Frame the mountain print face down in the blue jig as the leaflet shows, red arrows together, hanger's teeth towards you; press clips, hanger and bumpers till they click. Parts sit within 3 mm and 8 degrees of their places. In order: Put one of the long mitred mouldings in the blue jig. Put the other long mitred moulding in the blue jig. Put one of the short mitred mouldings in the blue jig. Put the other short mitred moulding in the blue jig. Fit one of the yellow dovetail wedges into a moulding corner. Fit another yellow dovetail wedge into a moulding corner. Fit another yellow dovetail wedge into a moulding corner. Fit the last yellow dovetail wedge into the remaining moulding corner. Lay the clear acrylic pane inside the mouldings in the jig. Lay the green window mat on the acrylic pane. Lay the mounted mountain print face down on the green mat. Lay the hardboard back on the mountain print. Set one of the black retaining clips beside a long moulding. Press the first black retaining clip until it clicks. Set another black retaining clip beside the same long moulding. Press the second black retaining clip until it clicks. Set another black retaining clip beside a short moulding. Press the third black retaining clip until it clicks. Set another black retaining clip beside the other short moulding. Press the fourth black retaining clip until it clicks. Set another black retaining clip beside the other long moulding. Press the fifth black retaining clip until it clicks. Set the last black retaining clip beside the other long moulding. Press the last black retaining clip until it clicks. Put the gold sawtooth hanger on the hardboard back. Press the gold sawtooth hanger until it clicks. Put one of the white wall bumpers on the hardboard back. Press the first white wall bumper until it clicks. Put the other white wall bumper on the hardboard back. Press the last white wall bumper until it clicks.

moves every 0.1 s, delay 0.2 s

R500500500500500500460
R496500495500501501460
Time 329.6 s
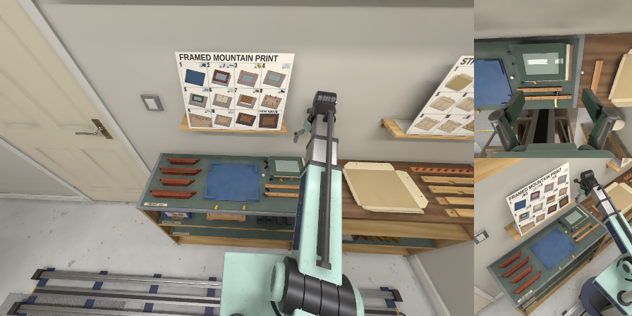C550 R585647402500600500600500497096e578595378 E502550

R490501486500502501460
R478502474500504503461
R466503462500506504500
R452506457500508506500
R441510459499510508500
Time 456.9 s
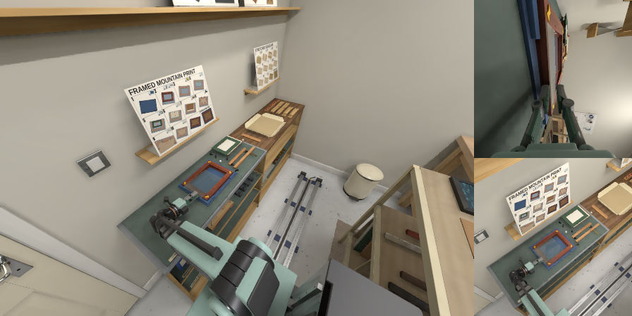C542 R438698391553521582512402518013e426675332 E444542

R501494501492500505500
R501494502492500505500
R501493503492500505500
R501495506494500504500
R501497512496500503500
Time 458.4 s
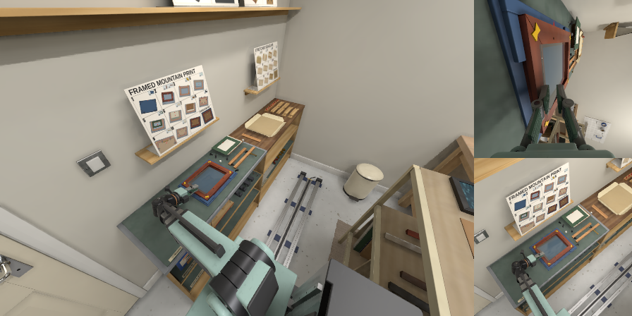C542 R438695404551537578521407531013e427665345 E444542

R503501505
hold
hold
R500500500
hold
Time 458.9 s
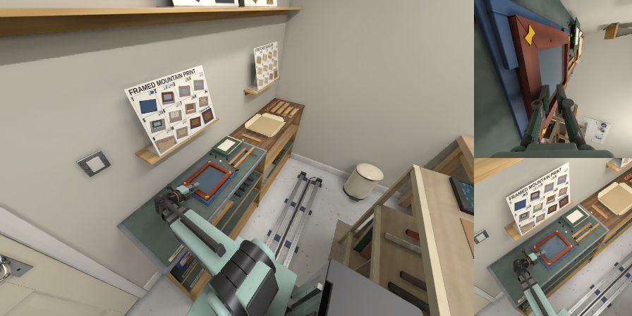C542 R439696407551537578521407531013e428665347 E444542

hold
R501494501
R502489505
R507488519
R513491535
R519495552501500500500
R524497562
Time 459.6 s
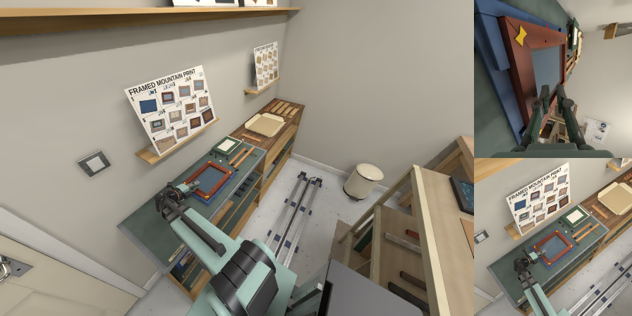C542 R441692410551537578521407531013e429662351 E444542

R526498568
R526498570
R527498570501500499500
R527498570502500499500
R527498570
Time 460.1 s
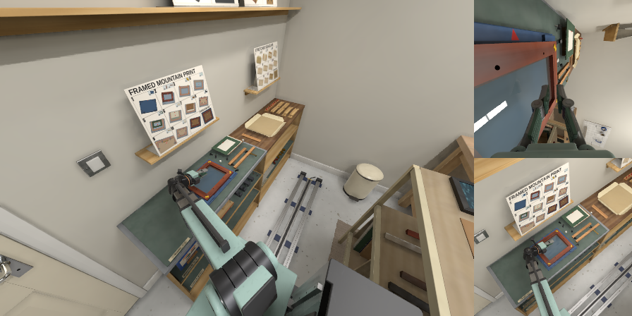C542 R450691437551537578521407531013e436663376 E444542

R526497570
R525498567501499499500
R523498562
R520498553
R516498543
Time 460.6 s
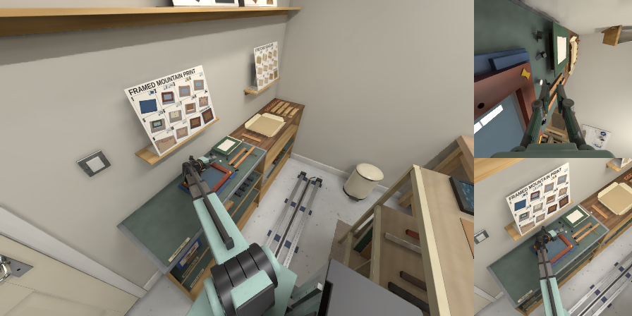C542 R461690466551535578520406529013e444664402 E444542

R511499530
R507500520
R504500510
hold
R500500501
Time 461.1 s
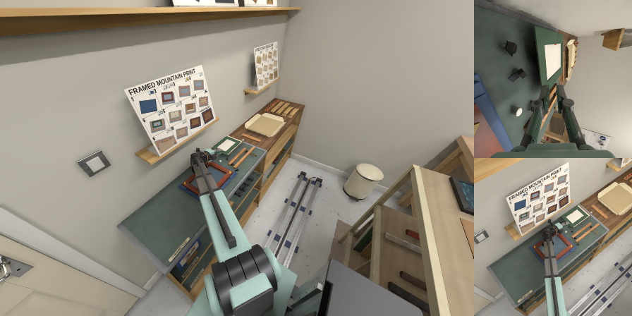C542 R467690481551535579519406529013e447664415 E444542

R500500500500500499500
hold
hold
hold
R500506501
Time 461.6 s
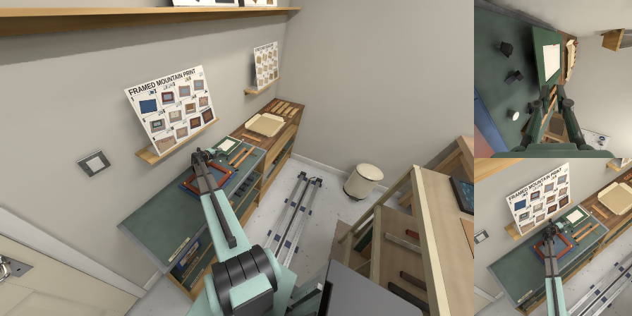C542 R467690482551534579519406529013e447664415 E444542

R500512501
R500518503
R501521504
R504519508
R507515511
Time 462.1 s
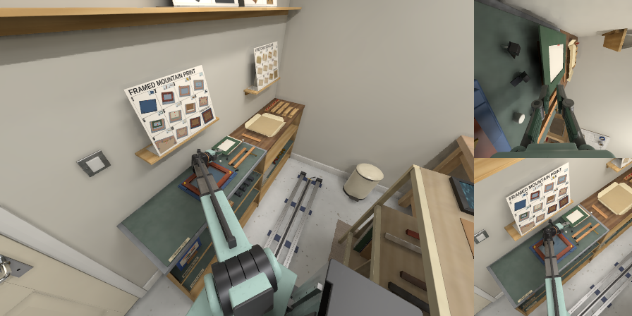C542 R467695483551534579519406529013e447668416 E444542

R507509512
R506505510
R504503506
hold
R501500501
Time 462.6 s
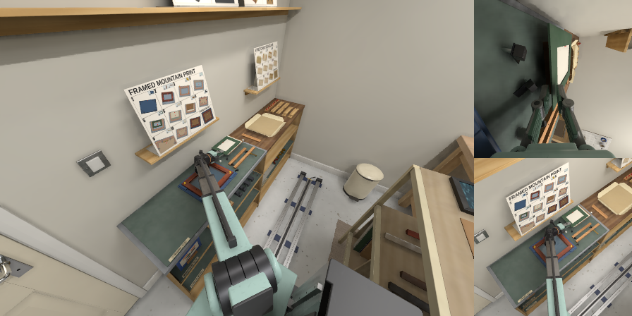C542 R470699487551534579519406529013e449672420 E444542

hold
hold
hold
R500500500500500500487
hold
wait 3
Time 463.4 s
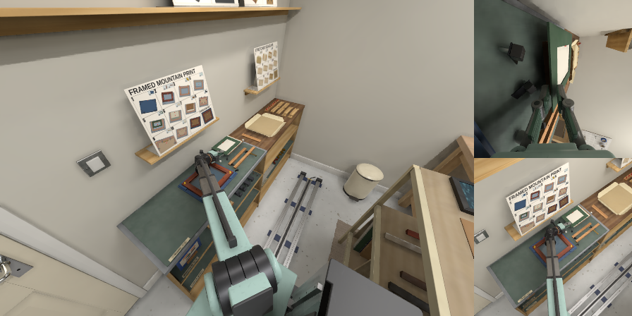C542 R470699487551534579519406529009e449672420 E444542

hold
R500499500500500500500
R500492500502500499500
R500484500505500497500
R499475499508499495500
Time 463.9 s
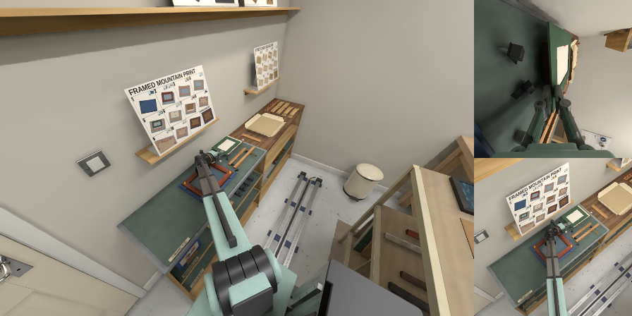C542 R470699487552533579518406527005e449672420 E444542

R499471499509499494500
R499472498
R499475495504500497500
R493478478
R486481457
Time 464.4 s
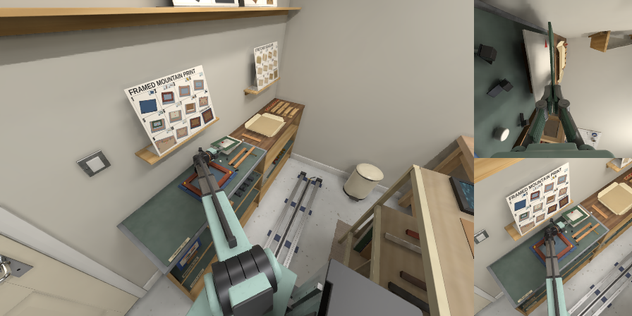C542 R470688486553522582512402519002e449668417 E444542

R479486439500500498500
R477491430
R476495428499501498500
R476497427499501498500
R475499426
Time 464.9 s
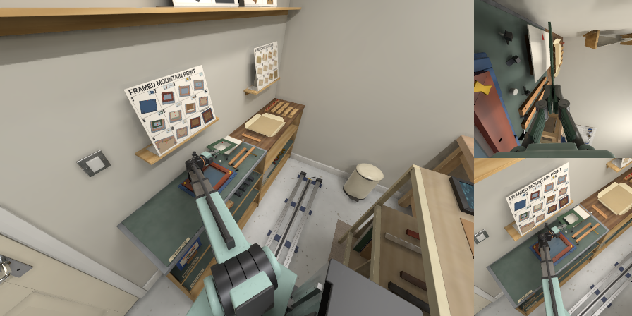C542 R462682463553520582510402518002e443663395 E444542

R475500426499500498500
R475499426499500498500
R475499426499500498500
R475499426498501498500
R476500426498501498500
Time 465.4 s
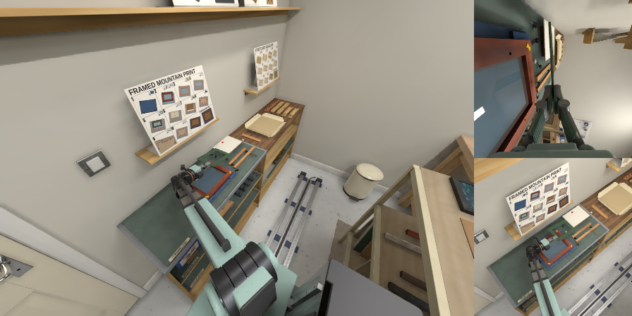C542 R451681431554520582507402519002e435662366 E444542

R476502428
R477505431499500498500
R479508439499500498500
R483512449
R489515467499501499500
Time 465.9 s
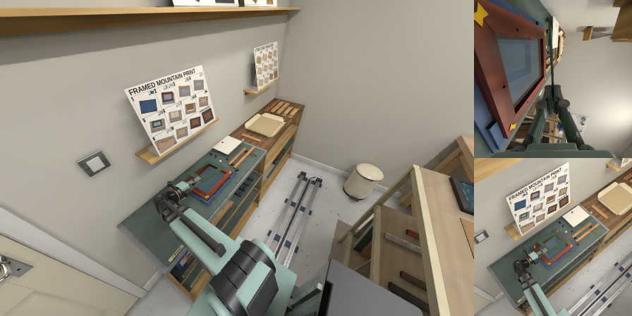C542 R442682401555520581504402521002e429662340 E444542

R494517482
R497518494
R499516498
R500511500500498500500
R500507500500497500500
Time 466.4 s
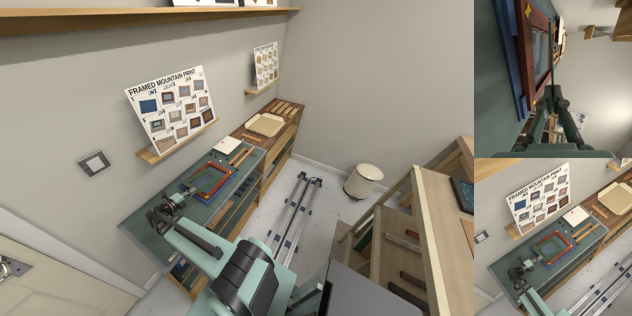C542 R439689392555520581503402522002e426667333 E444542

R500505500501497503500
R500506500503499505500
R500507500504501506500
R500507500504502506500
hold
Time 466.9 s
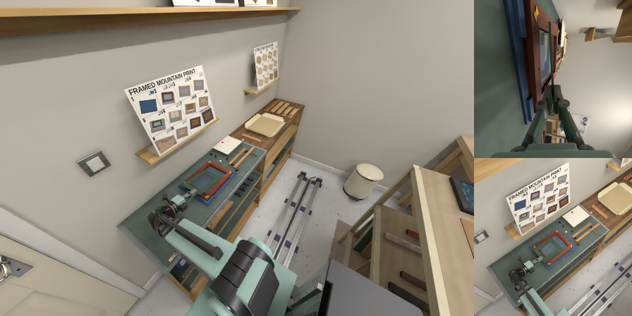C542 R439692392553520583507402519002e428670332 E444542

hold
hold
hold
R500500500500500500510
R500500500500500500507
hold
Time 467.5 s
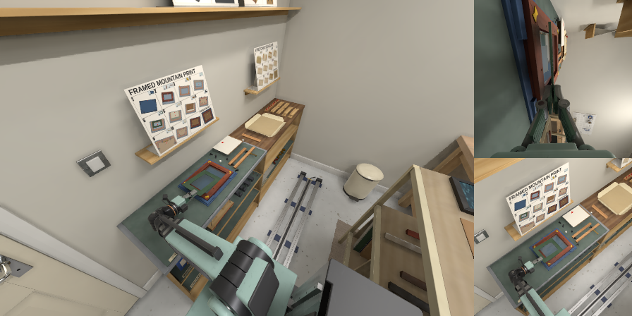C542 R439693392553520582511402517002e427670333 E444542

hold
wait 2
R500502501
R501507501
R501511502
R501513502500501501500
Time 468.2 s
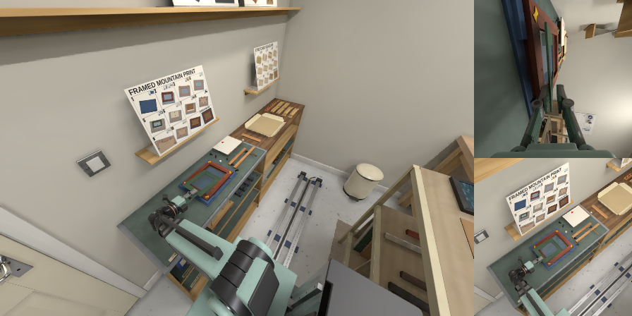C542 R439694392553520582511402517013e427671333 E444542

R500512502
R500510500
R498507496
R494503491499500500500
R493499490498500501500
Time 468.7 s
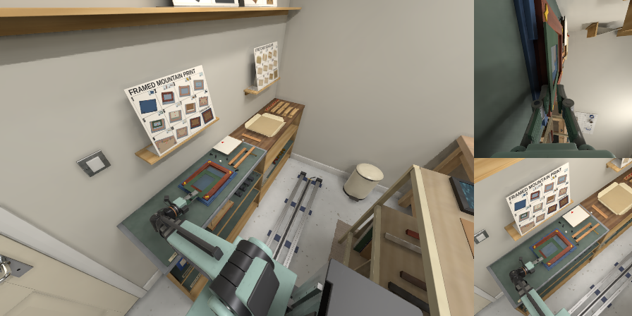C542 R439698393554521582512402517013e427675333 E444542

R495496493496500503500
R499494497494500504500
R501494500492500505500
R501494502492500505500
R501494503492500505500
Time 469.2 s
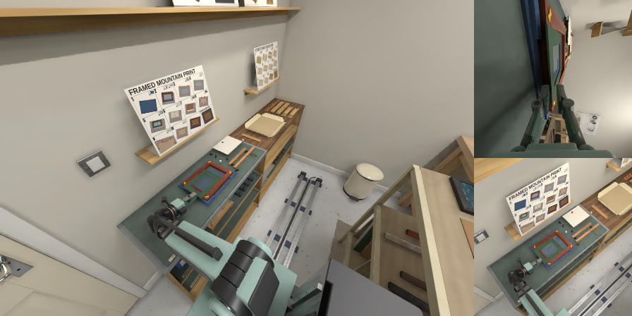C542 R437697390553528580515404523013e426670332 E444542

R501495507494500504500
R501497512496500503500
R501499516
R500500519
R500500519
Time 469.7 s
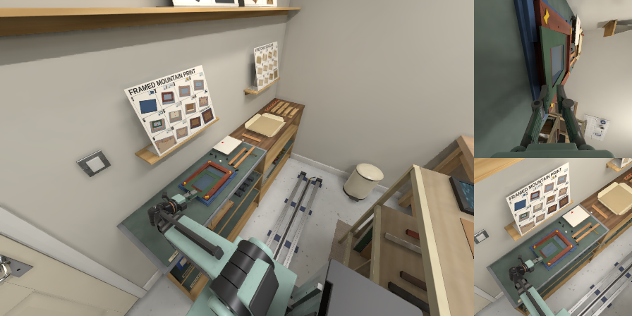C542 R438695394551537577521407531013e428665336 E444542

R500501519
R500501519
R500501520
R500501518
R503500514
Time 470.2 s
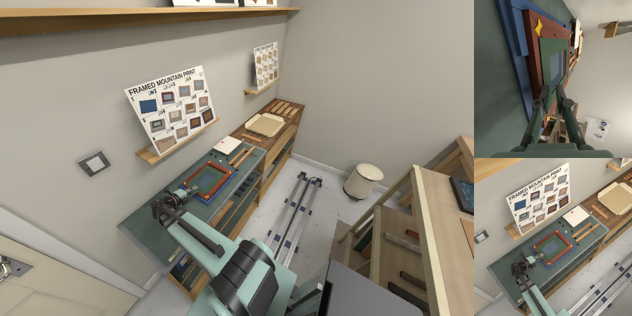C542 R438695402551537577521407531013e427665343 E444542

R504500510
R504500507
R503501505
hold
hold
